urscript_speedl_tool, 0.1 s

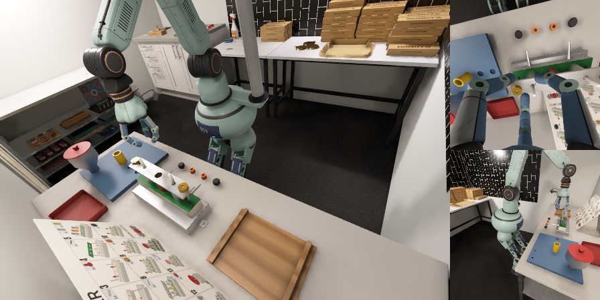R -330 371 543, 0 100 0, 23 0 -97, 39, tips 0 -27 147, 24 14 147, -24 14 147. Base. Camera 1397, -11 65 75, 99 17 0

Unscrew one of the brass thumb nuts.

speedl(in_tool([-0.195, 0.030, -0.062, -0.02, -0.01, -0.15]), a=5)
rq_move(186)
set_thumb([0.000, 0.000, 0.000])
set_index([0.000, 0.000, 0.000])
set_middle([0.000, 0.000, 0.000])
set_base([0.000, 0.000, 0.00])
